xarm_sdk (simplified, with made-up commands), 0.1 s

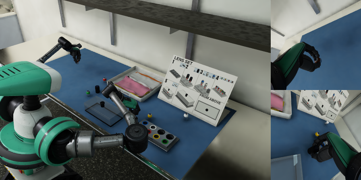R 505 -175 63, 5 -2 -100, 82 -57 5, 22, tips 15 28 124, 24 65 125, 7 65 125, -10 42 56, -22 42 51. L 655 513 119, 4 3 -100, -88 -47 -5, 16, tips 15 -30 124, 24 -60 125, 6 -62 125, -10 -43 56, -22 -42 51. Base. Camera -241 -873 906, 62 55 -55, 66 -75 0
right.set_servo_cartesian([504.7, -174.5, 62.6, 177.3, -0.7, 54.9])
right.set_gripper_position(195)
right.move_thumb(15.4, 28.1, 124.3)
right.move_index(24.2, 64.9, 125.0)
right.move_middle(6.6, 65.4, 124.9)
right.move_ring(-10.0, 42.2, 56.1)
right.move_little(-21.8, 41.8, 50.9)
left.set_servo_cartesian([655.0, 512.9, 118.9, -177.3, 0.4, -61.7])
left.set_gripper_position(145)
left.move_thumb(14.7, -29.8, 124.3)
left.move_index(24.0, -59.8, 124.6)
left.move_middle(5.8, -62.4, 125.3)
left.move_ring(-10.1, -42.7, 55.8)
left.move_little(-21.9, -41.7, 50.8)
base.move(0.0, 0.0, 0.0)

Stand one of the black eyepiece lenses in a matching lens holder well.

right.set_servo_cartesian([504.7, -178.0, 75.6, 177.3, -0.7, 55.0])
right.set_gripper_position(62)
right.move_thumb(16.2, 38.7, 121.5)
right.move_index(23.2, 58.9, 124.0)
right.move_middle(5.6, 59.4, 123.0)
right.move_ring(-9.9, 42.3, 56.1)
right.move_little(-21.4, 41.8, 50.8)
left.set_servo_cartesian([655.1, 513.0, 119.0, -177.3, 0.4, -61.7])
left.set_gripper_position(17)
left.move_thumb(15.6, -40.7, 121.3)
left.move_index(22.6, -53.2, 122.3)
left.move_middle(5.7, -58.4, 124.1)
left.move_ring(-10.2, -42.9, 55.4)
left.move_little(-21.3, -40.9, 51.4)
base.move(-0.2, -0.1, 0.0)
